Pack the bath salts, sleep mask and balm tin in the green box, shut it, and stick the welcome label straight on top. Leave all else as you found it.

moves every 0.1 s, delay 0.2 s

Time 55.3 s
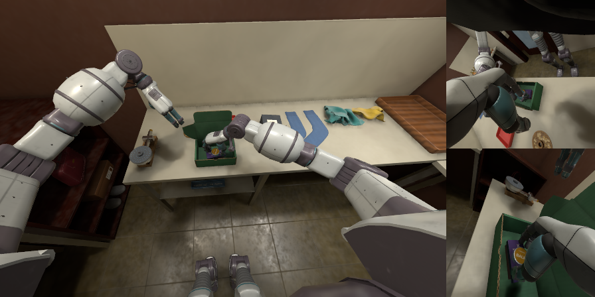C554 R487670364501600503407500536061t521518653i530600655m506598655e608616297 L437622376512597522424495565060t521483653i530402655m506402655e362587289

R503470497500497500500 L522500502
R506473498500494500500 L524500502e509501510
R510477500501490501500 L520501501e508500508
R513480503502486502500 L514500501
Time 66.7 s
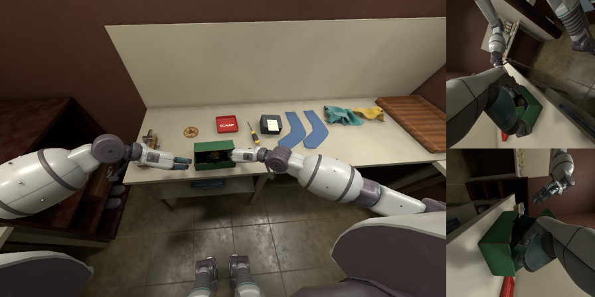C554 R511658358472557577404481479000t520550651i529567653m505569653e642609259 L443642330517589542404506526080t521492653i530392655m506391655e335583238

L505472538488512504500
L512472540490513504500
L520474537491515504500
L530480529492516504500
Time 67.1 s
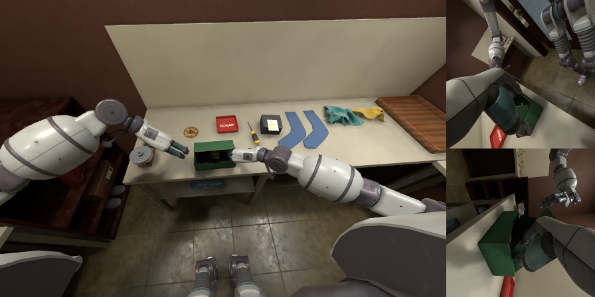C554 R511658358472557577404482479000t520550651i529567653m506569653e642609258 L443630342517596521409506542080t521492653i530392655m506391655e346589262

L538485521494516503500
L540491511496514502500e537501547
L541496503497513502500e533501538
L546499497498514501500e536504535
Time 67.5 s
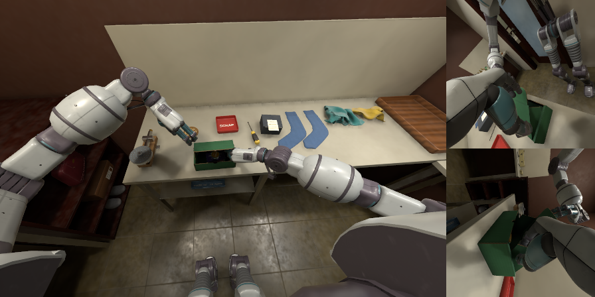C554 R511658357472557577404481479000t520550651i529567653m506569653e642609258 L459622352516599506423508563080t521492653i530392655m506391655e362592286

L550502494498515501500
L546502494499514501500
L537505495499511500500
L523510496499507500500
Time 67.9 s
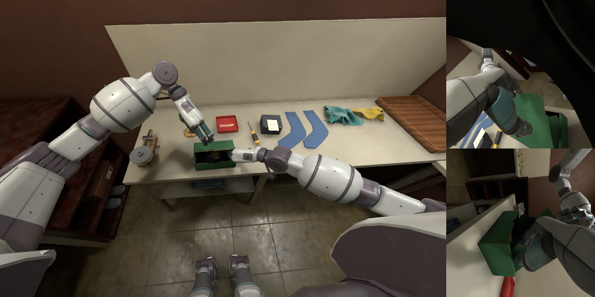C554 R511658358472557577404482479000t520550651i529567653m506569653e642609258 L477622350515599501436509576080t521492653i530392655m506391655e379594300

Rt506513496m500494497 L511512498499504500500
L503508499
hold
hold
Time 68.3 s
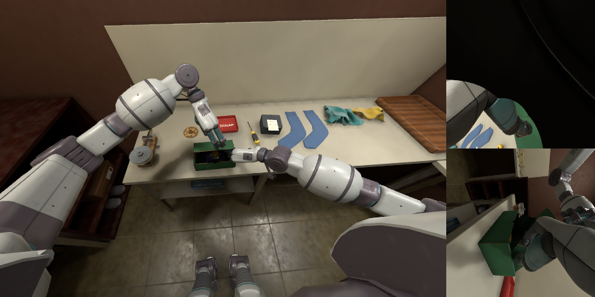C554 R511658358472557577404481479000t520550651i529567653m506569653e642609259 L485626348515599498444510582080t521492653i530392655m506391655e385596303

hold
L499503497500499500500
L497506493501498501500
L497508496
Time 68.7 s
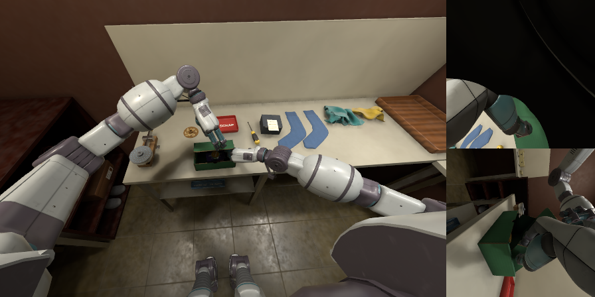C554 R511658358472557577404481479000t520550651i529567653m506569653e642609259 L485627348515599498443510582080t521492653i530392655m506391655e384596303

L499507503
L500507506
Rt505510497i500492497m500496498 L500506505m500501500
R500500500t502503499i500497499m500498499 L500506501
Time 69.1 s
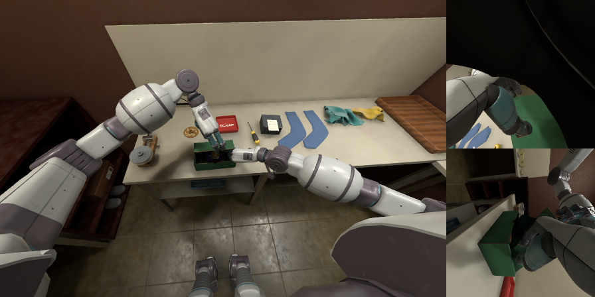C554 R511658358472557577404482479000t521550652i529567653m506569653e642609259 L484630348514599499442509581081t521492653i530392655m506390655e384597302

R500499499t500499500i500501500m500501500 L500505498m500501500
R500499498
R500498497i500501500m500501500 Li500502500
R501498496t500500499i500501500m500501500
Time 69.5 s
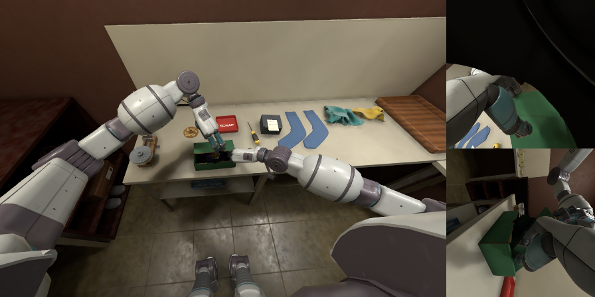C554 R511658357472558577404482479001t520548652i529568653m506570653e642609258 L484632348514599499442509581081t521492653i530390654m506392655e384598301

R501497494t500498500i500503500m500503500
R501493487t501492500i500508500m500507500 Li499503500
R503489480t501486501i500512501m500511501
R508489480t501485501i501514501m500513501
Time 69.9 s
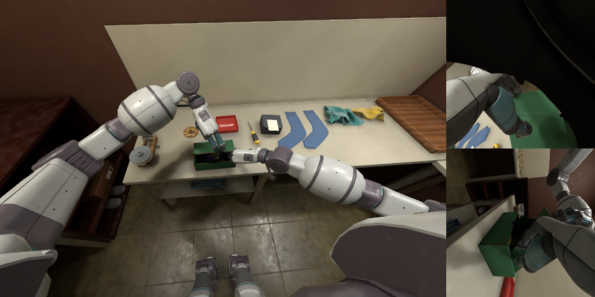C554 R512657355472558577404481479005t520546652i529570653m506572653e643609255 L484632348514599499442509581081t521492653i530391654m506392655e384598301

R514491484499500500500t500486501i501514501m500513501
R525494489495499500500i501510500 Lm500499500
R535495493490498499500t500494500i500506500e530443511 Li500503501
R537497498487498498500m500502500e526441514
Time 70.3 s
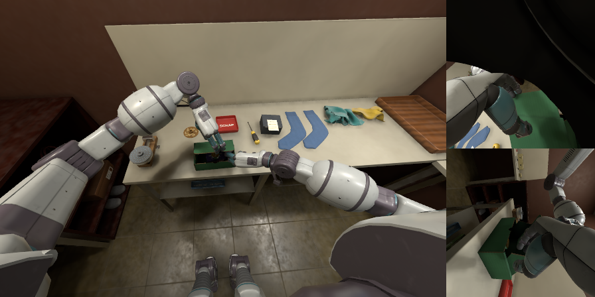C554 R516652347472559576404481479037t521529653i530586654m506588654e650600251 L484632348514599499442509581080t521492653i529391654m506392654e384598301

R534499501486499497500e517455511
R527498510485499497500e508474511
R519499519483498497500e499492515
R508497531482498498500e488507526
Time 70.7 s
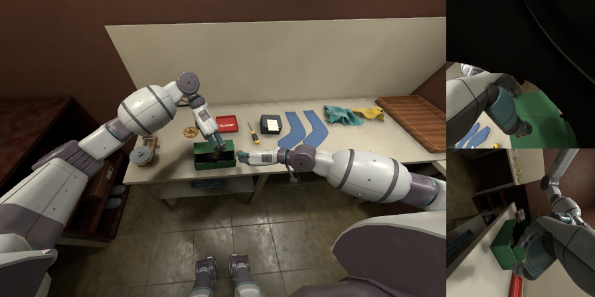C554 R532652346473575561404480482045t521525653i530590654m506591654e658581256 L484632348514599499442509581080t521492653i530392655m506392654e384598301

R499497541481498498500 Li500502500
R491499546481498497500
R486497548483499497500
R482497547485499497500 Li500502499
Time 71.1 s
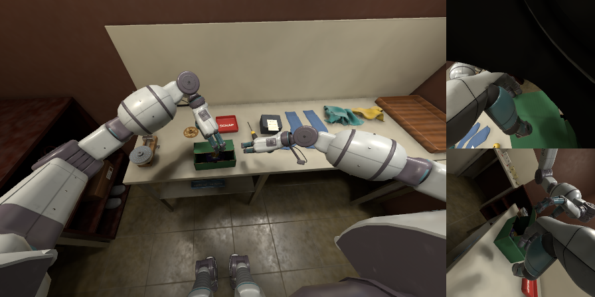C554 R534652358473587541404478484045t521525653i530590654m506591654e650588270 L484632348514599499442509581080t521492653i530392655m506392654e383598301

R479499543486499497500
R476502539486500497500e459510548
R474504535487500497500e459506545
R472504529488500498500e459505540 Li500501500
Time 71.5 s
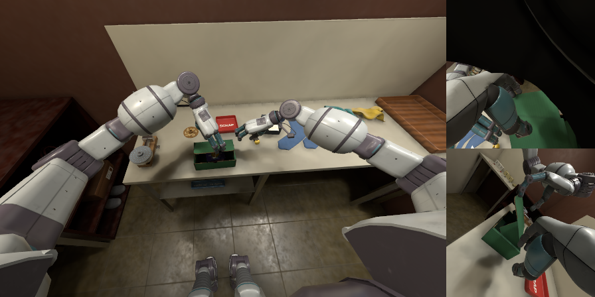C554 R526651377476595518403478487045t521525653i530590654m506591654e633595291 L484632348514599499442509581080t521492653i530393654m506392654e384598301

R471506523489500498500
R469508517490500498500
R466511511490500498500 Li500501501
R460513507490500498500
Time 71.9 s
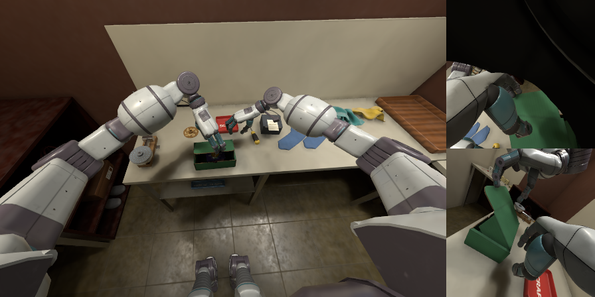C554 R514653388478598500403478490045t521525653i530590654m506591654e615598307 L484632348514599499442509581080t521492653i530392654m506392654e384598301

R456515504489500498500e455505524
R458515502490499498500e458504521 Li500501500
R464514501493500499500e464505515
R475516496495500499500
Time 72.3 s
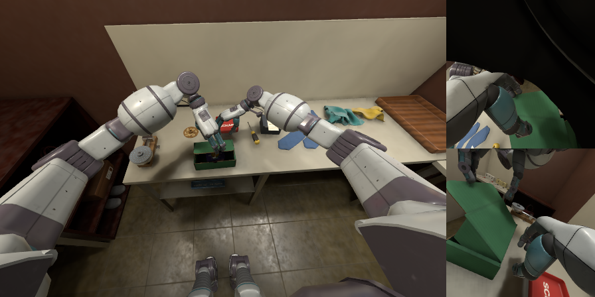C554 R496659390480597483402479493045t521525653i530590654m506591654e596600317 L484632348514599499442509581080t521492653i530392655m506392654e384598301

R485515494497500499500 Li500501500
R493517491
R496518489
R498511493
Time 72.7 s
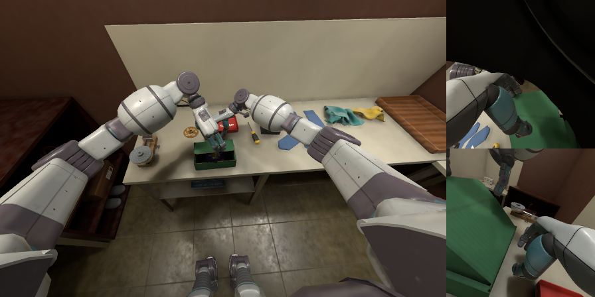C554 R487666388482595476402480494045t521525653i530590654m506591654e588603318 L484632348514599499442509581080t521492653i530392655m506392654e384598301

hold
hold
R501501500
hold
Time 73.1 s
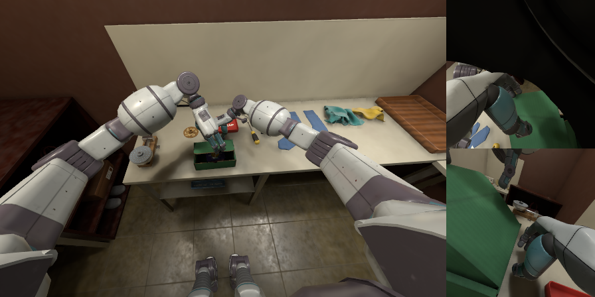C554 R486670385482595476402480494045t521525653i530590654m506591654e588605317 L484632348514599499442509581080t521492653i530392655m506392654e384598301

hold
Rt500499501i500502501m500499500
Rt500492502i499511502m500489494
Rt500479502i496524502m501471475
